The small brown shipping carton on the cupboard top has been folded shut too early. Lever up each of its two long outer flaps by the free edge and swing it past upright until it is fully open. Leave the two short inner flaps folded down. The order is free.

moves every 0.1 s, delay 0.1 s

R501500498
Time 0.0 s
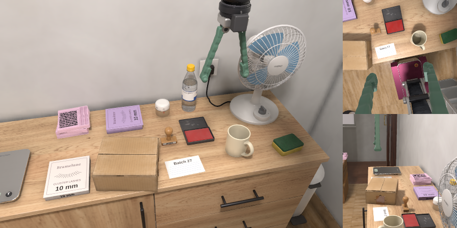C539 R536595402499600500598501520096e564496320

R493503498500501500500
R481509497500503500500
R468516496500505499500
R460521496501506499500
R457524495501506499500
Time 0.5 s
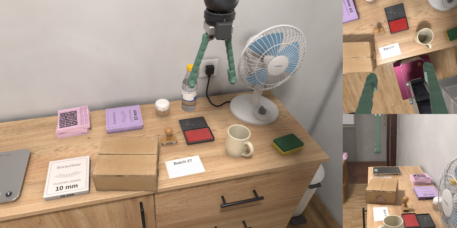C539 R525600401500600500599500515096e560498322

R458524495500506500500
R457524495500506500500
R456526495501507500500
R457526495501507500500
R459526495501506500500
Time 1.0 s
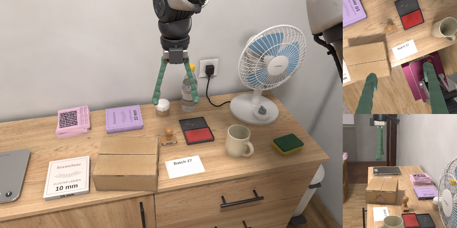C539 R499616399502600500600498501096e542509329

R459527495500506500500
R459527496500507500500
R459528496501507500500
R459528495501506500500
R460528494501506500500
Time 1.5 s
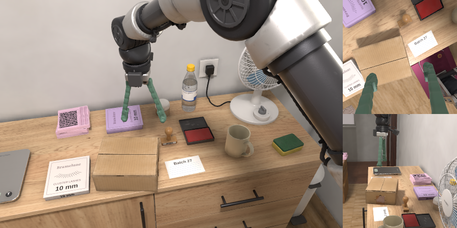C539 R479630397503600499599497490096e528521333

R461529495501506500500
R460530495501507500500
R461530495501507500500
R467526495501505500500
R477519495501504501500
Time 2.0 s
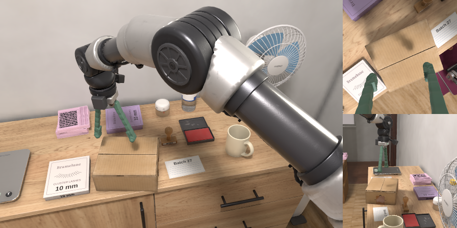C539 R457647396505600499597495478096e512543335

R487511496
R495504497500501501500
hold
hold
hold
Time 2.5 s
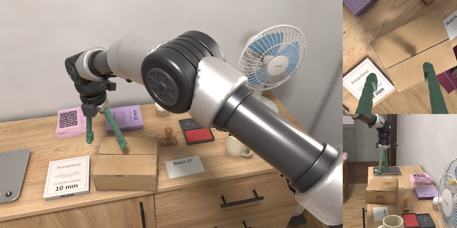C539 R451651395504600498597495474096e507552336

R502499497
R502503497
R504519496
R505534495
R504532496
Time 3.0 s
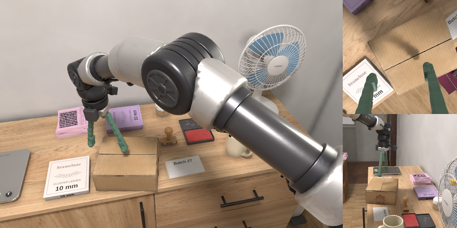C539 R452657394504600498597495474096e507553336

R502521498
R502513498
R501507497
R501505497501500500489
R501505497
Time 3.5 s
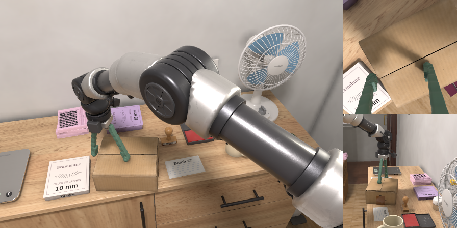C539 R452665394505600498597495474096e506559337

hold
hold
hold
R503506498500500502500
R504504499500500504500
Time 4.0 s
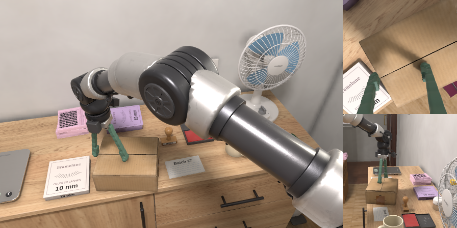C539 R452665394505600499597495474087e505559337

R505503499501500505500
R504503500502500506508
R504504500502500505500
hold
hold
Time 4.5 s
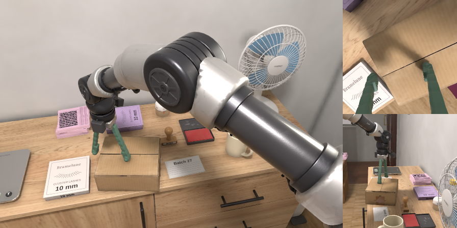C539 R453664395498600501597502474094e508553337

R503504498500500501500
R503506498499500499500
R502507498498500496488
R502507498499500495500
hold
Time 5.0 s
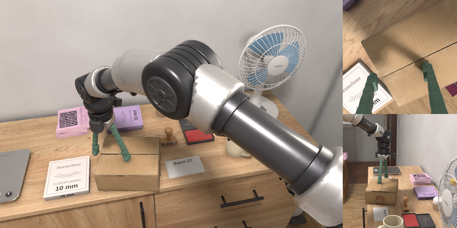C539 R453665395504600498596496474089e507557338

R501506497
hold
R501505498501500503500
R501503498501500506500
R501502498502500510500
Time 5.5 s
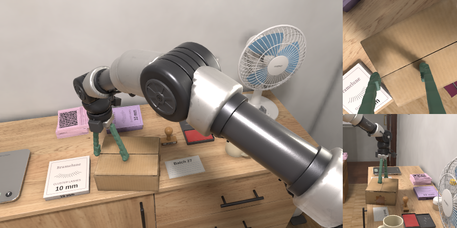C539 R453665395502600500597498474082e507556337

R501501499503500512500
R501501499503500512500
R501501499503500511500
R501502499502500509500
hold
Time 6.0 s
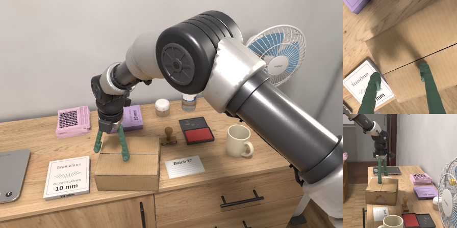C539 R453662395485599504595515474082e513545338

hold
R500505499
R500502499
R500498499501499502514
R500496499
R501496498500500500500
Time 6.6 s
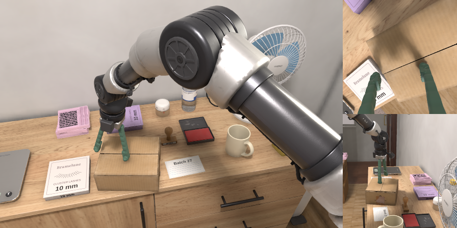C539 R453662395483598504595517475083e515543338

R501500498499500495500
R501505498497500490500
R501507498497500487500
R501506497497500487500
R502507497498500491500
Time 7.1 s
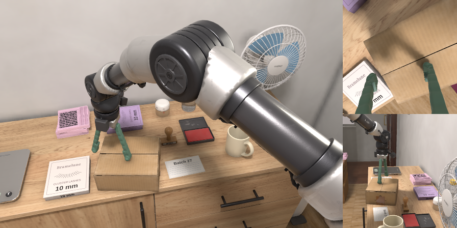C539 R453663395496600501597504474096e510550338

R502507497
R502504498
R502504498501500501485
hold
hold
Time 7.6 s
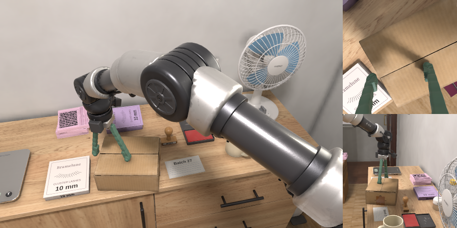C539 R453665395504600499597496474096e506557337

hold
hold
hold
R501504499500500503500
R503502500501500506500
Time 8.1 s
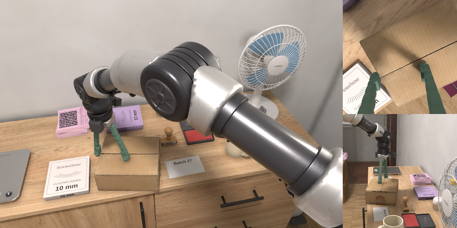C539 R453665395504600499597496474083e507557338

R503500501503500509500
R503499501503500511500
R503499500503500512500
R503499500503500512500
R502500499503500509500
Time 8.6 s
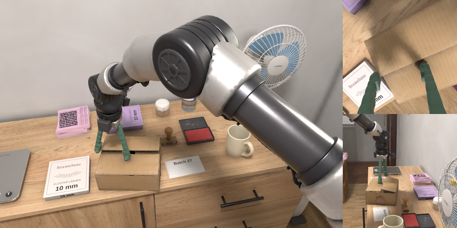C539 R454663395488599503596512474083e512547338

hold
hold
hold
R500502499502500502500
hold
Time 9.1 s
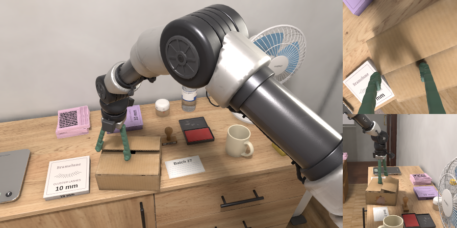C539 R454662395484599505595517474081e515542338

hold
R501500499500500500500
hold
hold
hold
